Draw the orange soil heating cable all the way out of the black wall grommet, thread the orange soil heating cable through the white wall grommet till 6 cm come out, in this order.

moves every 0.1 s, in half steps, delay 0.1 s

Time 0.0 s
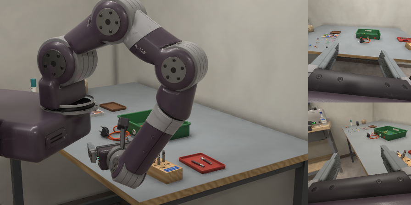C515 R468618573474506596596492526094e511553504 L376610632576507565563517425094e306545614

hold
B502505503
B506516511
B512531521
B516543529
B518550534
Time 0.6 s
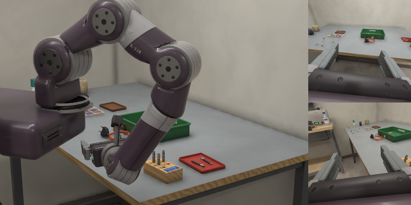C515 R460618581470505595595493530094e507553512 L366609637573507568567517427094e298545616

B518551535
B516544530
B513534523
B507518513
hold
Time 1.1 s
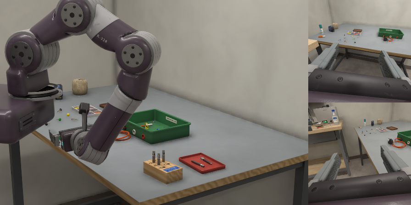C515 R435618605460506591591492540094e491553541 L335610650565507575574516435094e271545621

hold
hold
hold
hold
hold
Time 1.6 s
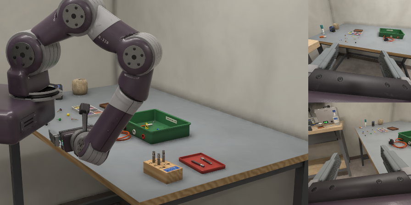C515 R436618604460506591591492541094e489553543 L336610649565507576574517435094e269545621

hold
hold
R514512520484508494497
R529526543468514488493
R536534557460518482500
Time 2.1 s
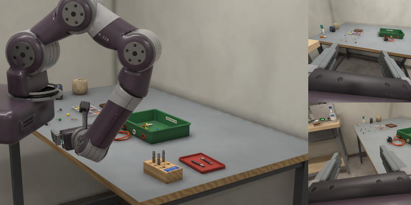C515 R437619606462510592592493539091e490551545 L336610649565507576574517435094e269545621

R542536562459522478495
R548536564458528475500
R554536570457532471495
R555530574461536469500
R557522581466538466494
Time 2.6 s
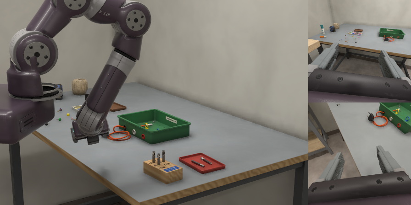C515 R450630624490554584596485522077e483537582 L336610649565507576574517435094e269545621

R559516588472542465500
R558508592479546466495
R550500595488550468500
R543494597495552472494
R535492601504552480500
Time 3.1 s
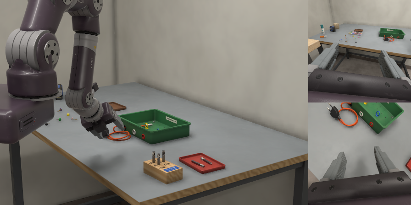C515 R465634648537565566590458490060e450527616 L336610649565508576574517435094e269545621

R525492603510552488494
R512492603517552496500
R504494603520552504494
R492498601525548514500
R482500598530544523495
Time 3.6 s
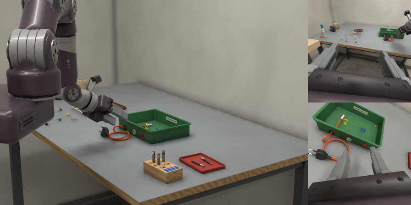C515 R470633673566556550575456450048e430532629 L336610649565508576574517435094e269545621

R473504593529538530500
R467506585527534536497
R466508574526526538500
R466506561523520535500
R480504536513512522500
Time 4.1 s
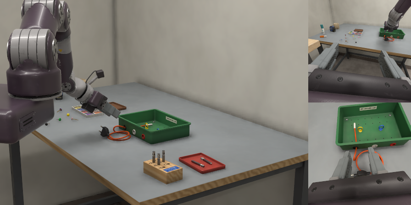C515 R463636698565564541558493419040e425540635 L336610649565508576574517435094e269545621

R492500512
hold
hold
hold
R503498497502500501500
R510508501502500501490
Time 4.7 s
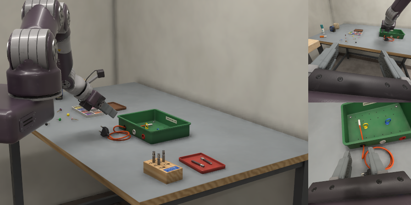C515 R461636701562567541555500417040e424541636 L336610649565507576574517435094e269545621

R523524504
R529536506500498500492
R530540508
R526536507
R519530506
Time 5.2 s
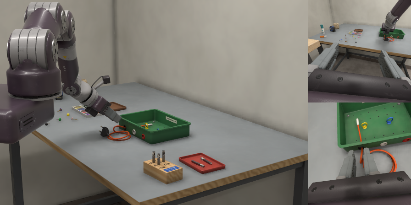C515 R466643703562567541555500417022e428548637 L336610649565508576574517435094e269545621

R512522505500500500494
R506512502
R501504498
hold
hold
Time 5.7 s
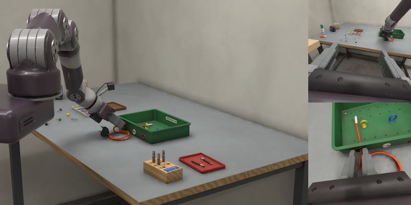C515 R469648704562567541555500417016e430554637 L336610649565508576574517435094e269545621

R501500498
R501500498500500500484
hold
hold
hold
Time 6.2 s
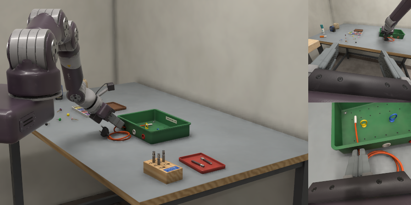C515 R469649704562567541555500417004e430554637 L336610649565507576574517435094e269545621

hold
hold
hold
hold
R504496495
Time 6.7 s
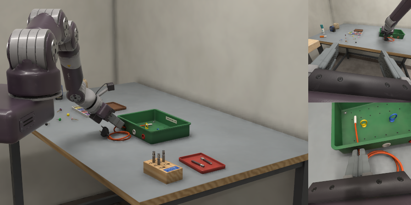C515 R469649704562567541555500417004e430554637 L336610649565507576574517435094e269545621

hold
hold
R500498497
hold
hold
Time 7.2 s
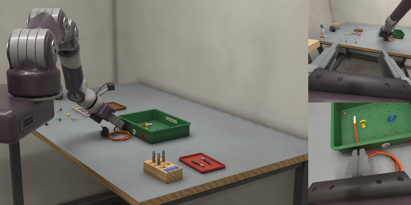C515 R469648704562567541555500417004e430554637 L336610649565507576574517435094e269545621

R476500482
R452500464
R441500455
R441502455
R450504463499500502500
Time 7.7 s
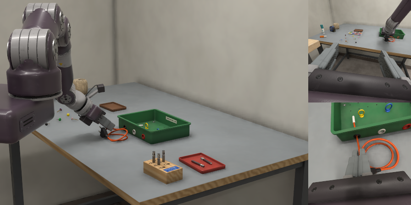C515 R459648697562567542556500417004e424551636 L336610649565507576574517435094e269545621

R465506470497500503516
R481510479
hold
R503502497500500503500
hold
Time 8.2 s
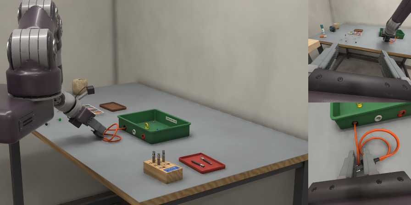C515 R452649692561568541556500417020e419548635 L336610649565507576574517435094e269545621

hold
hold
hold
hold
hold
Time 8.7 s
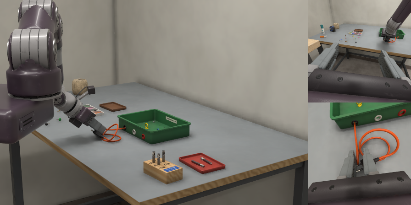C515 R452649692560568541556500417020e419548635 L336610649565507576574517435094e269545621

hold
hold
hold
R515474507
R528450516
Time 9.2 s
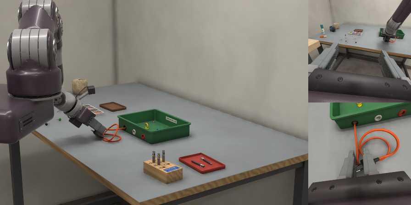C515 R452649692560568541556500417020e419548635 L336610649565507576574517435094e269545621

R543456526499500502500
R552478534497500503500
R554498536497500503500
R546510532
R531522522499500502500
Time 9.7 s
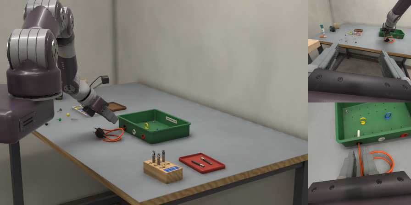C515 R464643700559570539556500417020e427544636 L336610649565508576574517435094e269545621

R519532511
R513536506
R512534508
R507522504
hold
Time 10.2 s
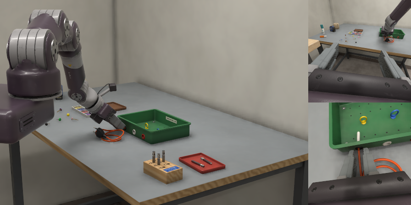C515 R469651704559571539556499417020e431555637 L336610649565508576574517435094e269545621

hold
hold
R501498498502500501480
hold
hold
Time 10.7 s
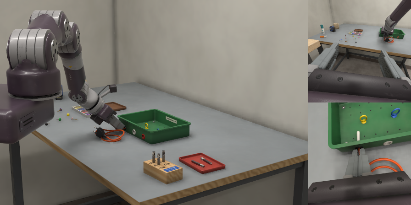C515 R469651704558571539556500417004e431556637 L336610649565507576574517435094e269545621

hold
hold
hold
hold
R488500487503500497500
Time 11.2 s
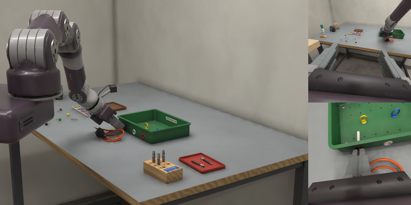C515 R469651704558571539556500417004e431556637 L336610649565507576574517435094e269545621

R474500478502500494500
R468498473502500494500
R468498473504500495500
R468498473504500495500
R471500472
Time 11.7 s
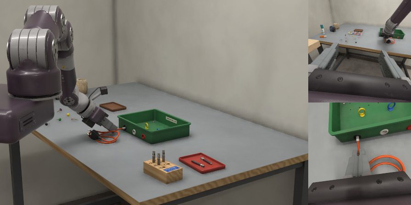C515 R462651699561567542556501417004e426554636 L336610649565507576574517435094e269545621

R472500471500502497500
R476498466501502498500
R495498459501500498500
R519498453
R531498455501498498500
